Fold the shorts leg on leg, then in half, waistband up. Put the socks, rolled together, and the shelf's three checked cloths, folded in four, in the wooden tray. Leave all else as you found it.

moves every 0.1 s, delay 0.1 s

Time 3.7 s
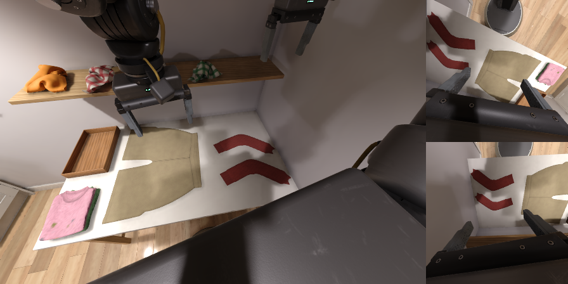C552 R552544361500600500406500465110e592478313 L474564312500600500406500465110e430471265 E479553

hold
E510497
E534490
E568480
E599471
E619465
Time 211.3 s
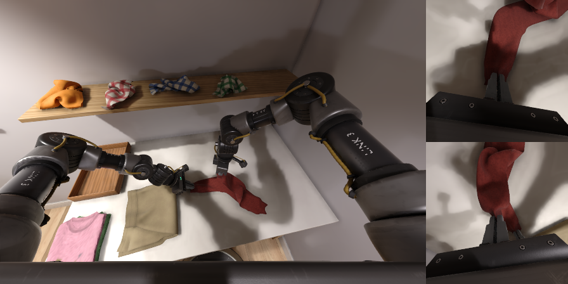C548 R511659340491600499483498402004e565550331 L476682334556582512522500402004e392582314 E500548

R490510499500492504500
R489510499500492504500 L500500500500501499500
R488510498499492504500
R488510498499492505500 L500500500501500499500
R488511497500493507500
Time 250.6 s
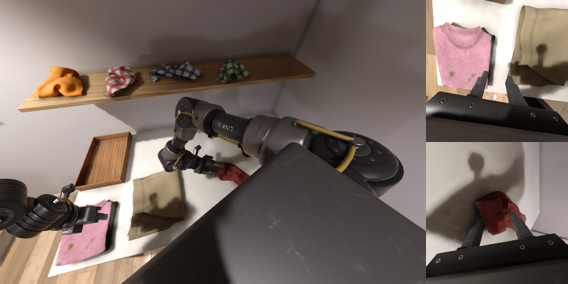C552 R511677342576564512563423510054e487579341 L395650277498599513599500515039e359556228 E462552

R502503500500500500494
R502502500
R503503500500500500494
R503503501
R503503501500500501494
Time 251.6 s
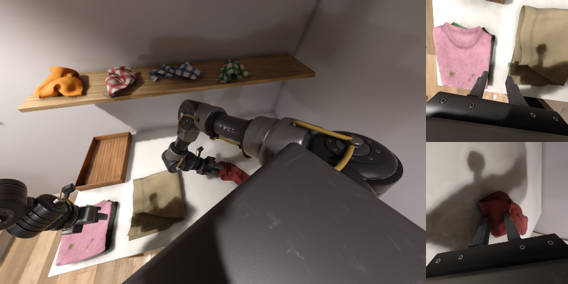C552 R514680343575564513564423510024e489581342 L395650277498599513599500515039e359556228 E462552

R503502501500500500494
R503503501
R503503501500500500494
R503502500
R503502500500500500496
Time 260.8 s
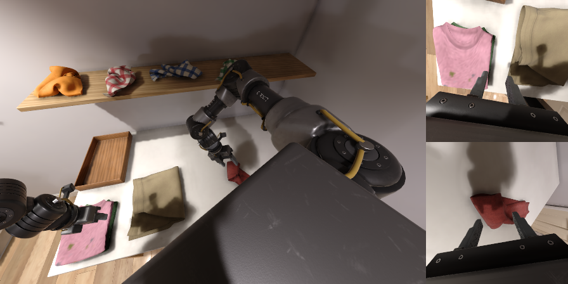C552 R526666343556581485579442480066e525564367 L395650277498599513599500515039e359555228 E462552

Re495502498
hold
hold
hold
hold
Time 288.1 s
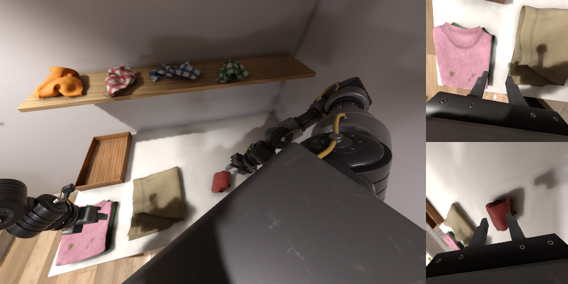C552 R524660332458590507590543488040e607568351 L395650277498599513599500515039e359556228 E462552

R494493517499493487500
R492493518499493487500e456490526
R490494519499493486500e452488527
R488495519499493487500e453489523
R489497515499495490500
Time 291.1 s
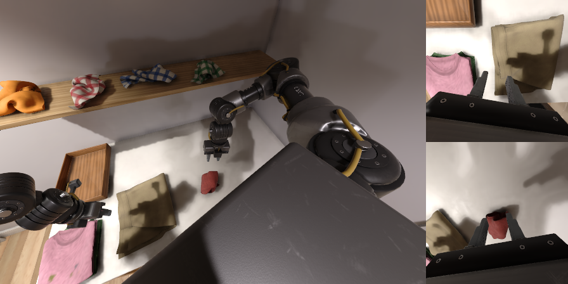C552 R501655344487599498598514517040e561562370 L397650281498599513599500512039e360556232 E462552

R482500498500496500500 L501500501 B500500477
R482500497500496500500 L501500501 B500500477
R481499498500496501500 B500500476
R481499497500495501500e481496501 L501499501500501500500 B500500476
R481500497500495500500e478497500 B500500475
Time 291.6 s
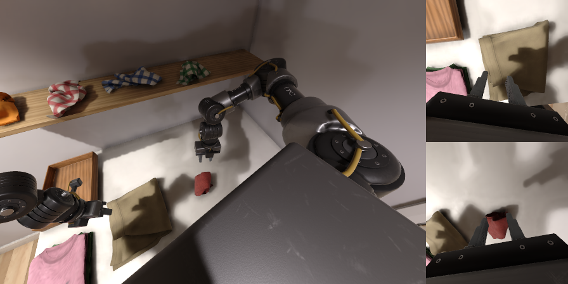C552 R492655343486599496596514523040e551563371 L398650282498599513599500512039e360556231 E462552

R480500497500495500500 L500500501 B500500475
R480500496500495500500 B500500476
R480500495500495500500 B500500476
R480500495501496500500 B500500475
R481500494500496500500 B500500475
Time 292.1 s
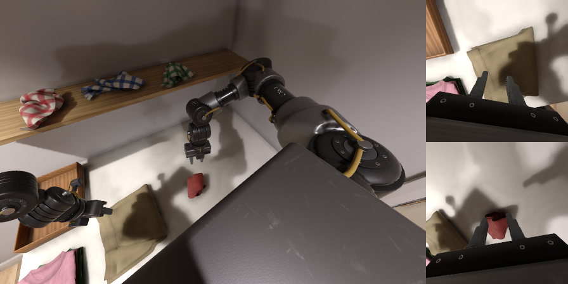C552 R481656341487599495594514532040e540563370 L398651282498599513599500511039e361556232 E462552

R481500494500495500500 L501499500 B500500475
R481500494500495500500 B500500476
R480499494500495500500 L500500500 B500500476
R481499494500495500500 B500500477
R481500493500495501500 L499500499 B500500477
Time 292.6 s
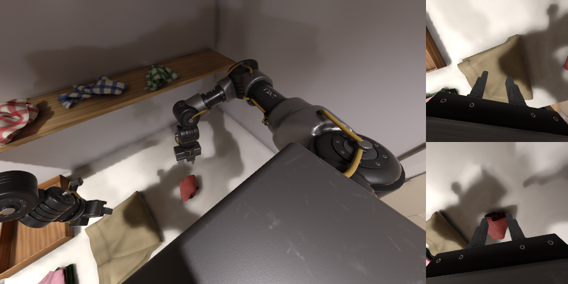C552 R471655338488599494590514541040e529563368 L398650282498599513599500511039e360556232 E462552

R482500493500496501500 B500500477
R482500493500496500500 L500500499 B500500478
R483499493501495500500 L500500499 B500500479
R483500492501495500500 L500500498500499500500 B500500480
R484500492500496500500e482496494 L499500498 B500500480
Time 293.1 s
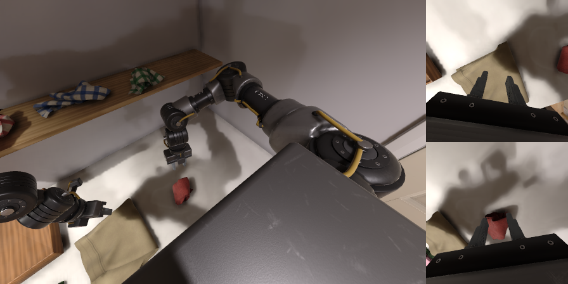C552 R461655334488599494586514549040e519564365 L397650282498599513599500511039e360556231 E462552

R485500492500496500500e484498494 L499500498 B500500481
R486499493500496500500e485498494 B500500483
R486500492500496500500e484499493 L500499498 B500500484
R487500493500497500500e487500494 L499500497500499500500 B499500485
R487500493500497500500 B500500486
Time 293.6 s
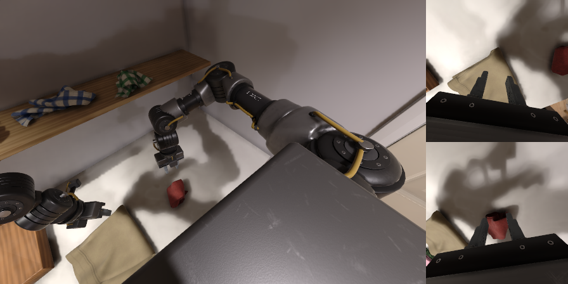C552 R453655330489599492582514555040e510562362 L397650281498599513599500512039e360556231 E462552

R489499494500497500500 L499500498 B500500487
R490499495500497500500 L499500498 B500500489
R491500495 L499500497500499500500 B500500490
R492500494500498501500 L499500497 B500500491
R493500495500498501500 L498500497 B500500492
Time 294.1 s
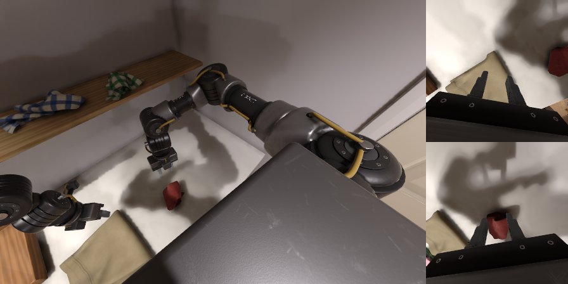C552 R447655327489599492580514558040e504562359 L396650279498599513599500513039e360556230 E462552

R494500496500498500500 L499500497 B500500494
R494500496500498500500 L499500497500499500500 B500500496
R495500497 L499500497 B500500497
R496499498500499500500 L499500497
R498499498 L499499498
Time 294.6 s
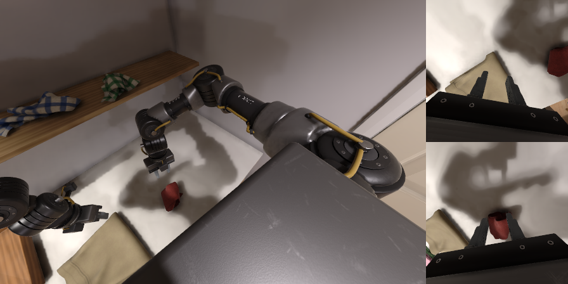C552 R444655325489599491578514561040e502563357 L396650278498599513599500514039e359556229 E462552

R498500498 L499499498500499500500
L499500498
hold
hold
hold
E509499
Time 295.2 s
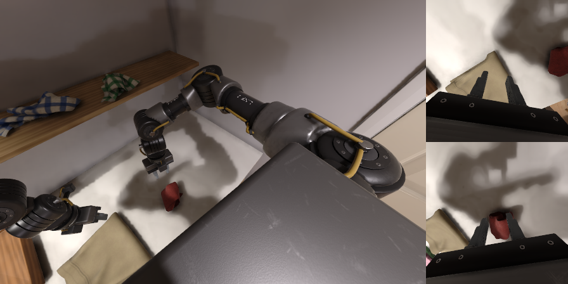C552 R443655325489599491578514562040e501563356 L395650277498599513599500515039e359556228 E462552

E532497
E565493
E596490
E613488
E611488
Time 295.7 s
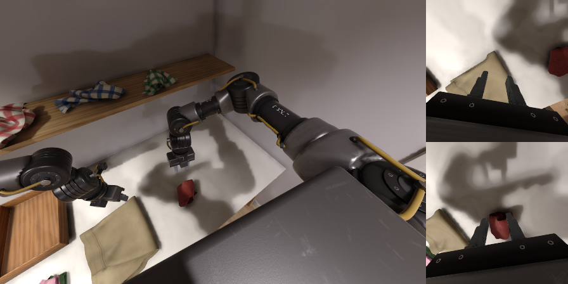C550 R471656337487599495592514537040e535563351 L412651305502599513599500487039e363556268 E478550

E589491
E555494
hold
hold
hold
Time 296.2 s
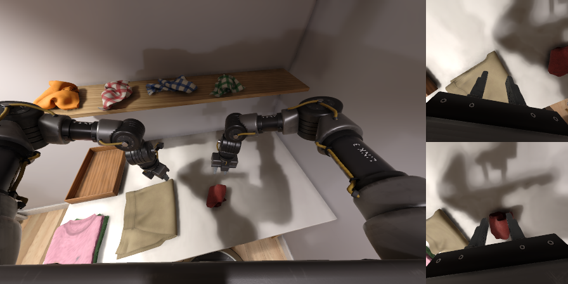C548 R512656341486599500599514501040e577564330 L445651332507599512587500451039e386557316 E500548

hold
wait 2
R507496504502500499500 L507500498501499499504
R514492509504500499500 L515500497503498499511
R522489515506500498500 L523500495504497499500
R528487518507501497500 L528500494505497498511
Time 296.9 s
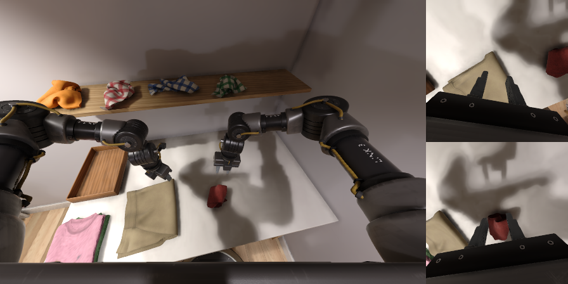C548 R515655342487599503599513501040e580562330 L448651332507599514588500452045e388558317 E500548

R530485519507501497500 L529501494505497498500
R530485519508500497500 L528501494505496498507
R529484520508500497500 L528502494505496497500
R529485519508501497500 L528503494505497497507
R529485519508501497500 L527503495505497498500
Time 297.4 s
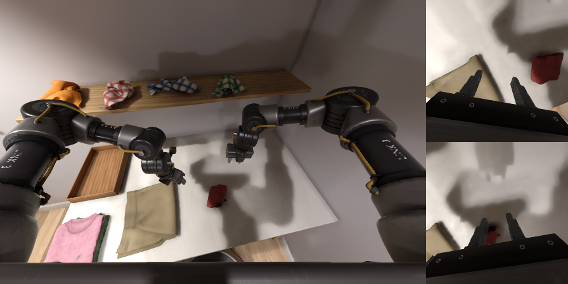C548 R532646354493598518600507502040e593554328 L464652329510596524591501459069e404562325 E500548

R530484520508500497500 L527503494505496498506e535504511
R529484520507500497500 L527503494505496498500e537503510
R528485518507501497500 L527504495506496498507e541501510
R523488515506501497500 L526504495506496498500e543501508
R515492510504500498500 L525504495505497498506e543498505
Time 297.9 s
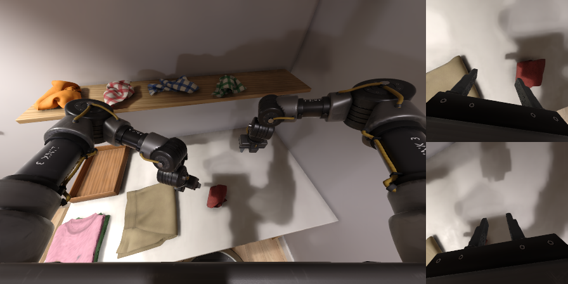C548 R546639363498595530600502502040e601549325 L478654326512594533594501465083e420564329 E500548

R508495506503500499500 L525505495505497498500e547494504
L524505495505496498505e549492503
L524506495505497498500e547498498
L524508496506497499505
L523511496506497499500e546508493
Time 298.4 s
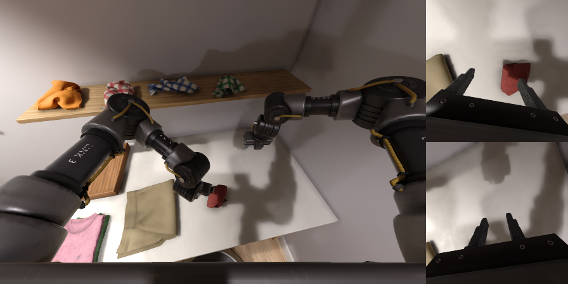C548 R551636366499594534600500501040e604547324 L492657323513589544596500472099e450563330 E500548

L523512496506497498505e547505490
L523514496506498498500e541511488
L522515496506498499500e535518487
L517513497505498499500e527516488
L511508498503498499500
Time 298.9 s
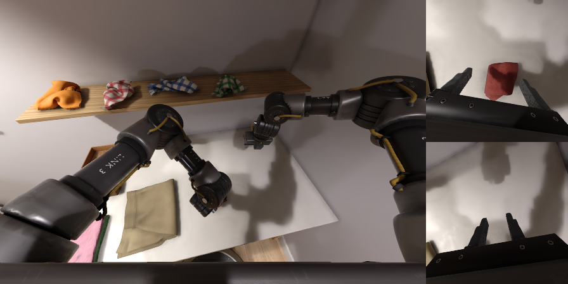C548 R551636366499594534600500501040e604547324 L504664321513584553597500476104e467568325 E500548

L505504498
L501501499501500500503
L500500500
hold
hold
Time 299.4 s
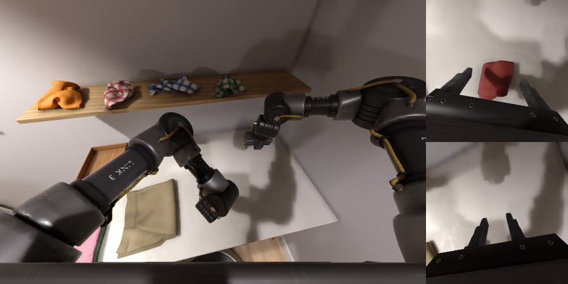C548 R551637366499594534600500502040e604547324 L507667321513582556597500478107e473572323 E500548

hold
hold
L500504500
L500508501
L501512502
L501515502e489516501
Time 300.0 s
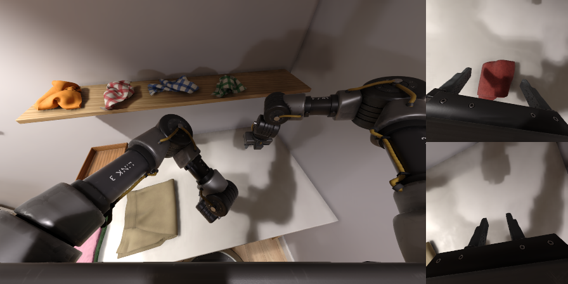C548 R551637366499594534600500502040e604547324 L507669321512582556597500478107e472573322 E500548

L502516502e483523501
L501516503e480524501
L501516503500500499500e480523499
L501516502e481523498
L501516502e482521497
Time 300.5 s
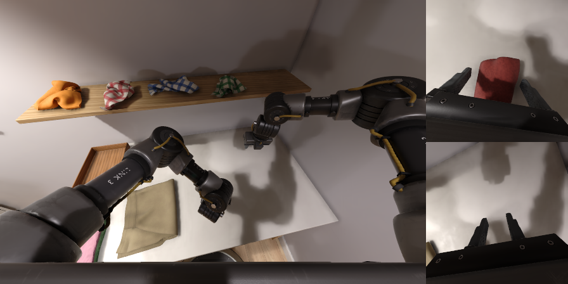C548 R551636366499594534600500502040e604547324 L508678323513582556598500478107e462586321 E500548

L501516502e484519497
L501512502e487514497
L500508501e490510498
L501504500e494505500
hold
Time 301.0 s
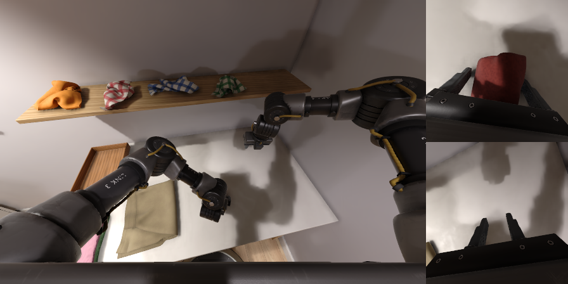C548 R551637366499594534600500501040e604547324 L509684324513582556597500478107e457594320 E500548

hold
L500499500500500500497
L499500500500500500496
L500500500500500500497
hold
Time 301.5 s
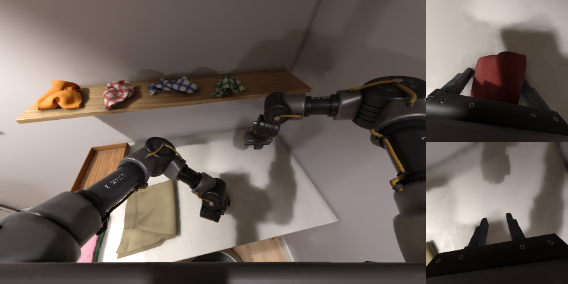C548 R551636366499594534600500502040e604547324 L508684324513582556597500478101e457593320 E500548

L500499500500500500497
hold
L500500500500500500497
hold
L500500499500500500497
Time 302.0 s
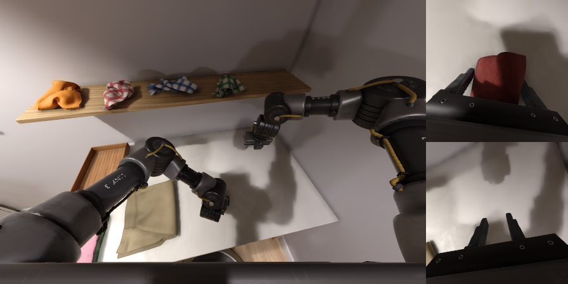C548 R551636366499594534600500502040e604547324 L509684324513582556597500478095e457593320 E500548

hold
L500500500500500500497
hold
L499500500500500500497
hold
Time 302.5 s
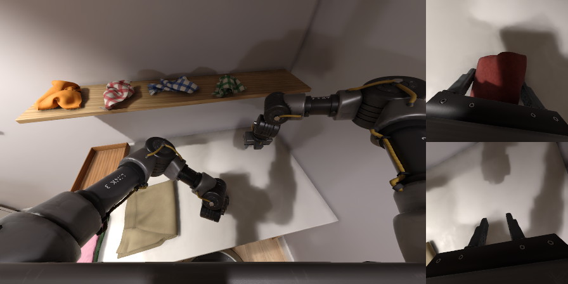C548 R551636366499594534600500502040e604547324 L508684324513582556597500478086e457593320 E500548

L500500500500500500497
hold
L500499500500500500497
hold
L500500500500500500497
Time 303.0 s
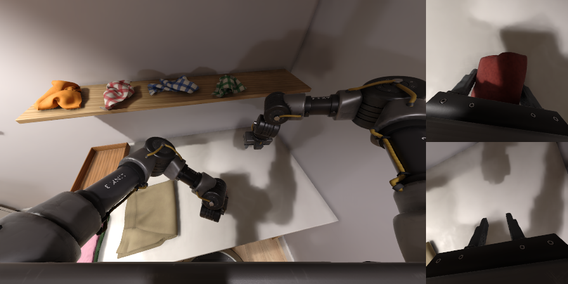C548 R551636366499594534600500502040e604547324 L508684324513582556597500478080e456593320 E500548

hold
L500500500500500500497
hold
L500500500500500500497
hold
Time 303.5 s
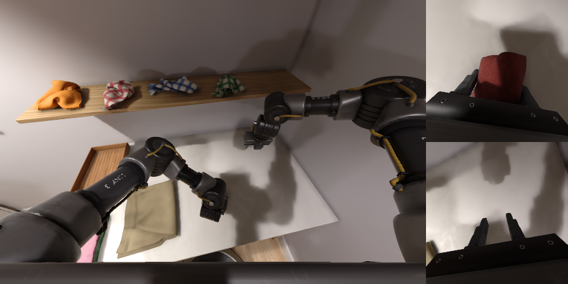C548 R551636366499594534600500502040e604547324 L508684324513582556597500478071e456593320 E500548

L500500499500500500497
hold
L500500500500500500497
hold
L500500500500500500497
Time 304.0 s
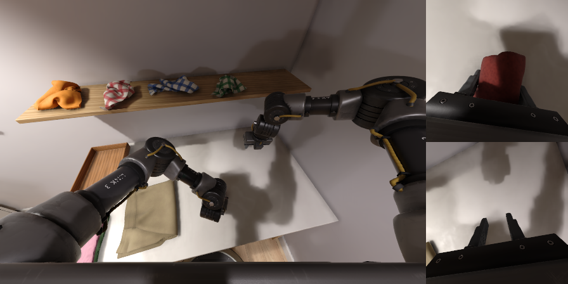C548 R551636366499594534600500502040e604547324 L508684324513582556597500478065e457593320 E500548

hold
L500500500500500500497
hold
L500499500500500500497
hold
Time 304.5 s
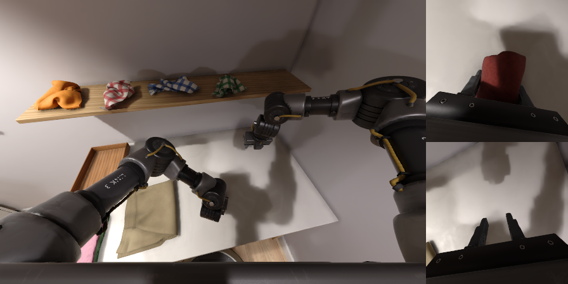C548 R551636366499594534600500502040e604547324 L508684324513582556597500478057e457593320 E500548

L500500500500500500497
hold
L500500500500500500497
hold
L500500499500500500497
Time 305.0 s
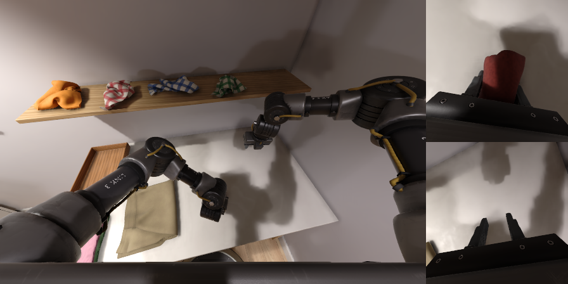C548 R551636366499594534600500502040e604547324 L509684324513582556597500478051e457593320 E500548

hold
L500500500500500500497
hold
L500500500500500500497
hold
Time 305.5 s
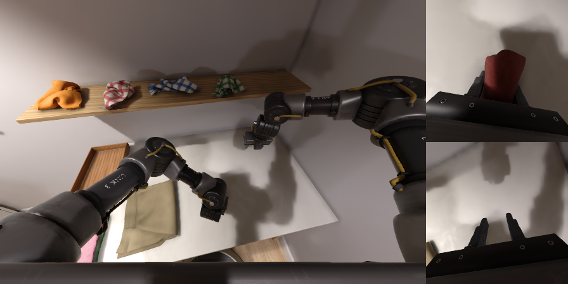C548 R551636366499594534600500502040e604547324 L509684324513582556597500478043e457593320 E500548

L500500500500500500497
hold
L500500500500500500497
hold
L500500500500500500497
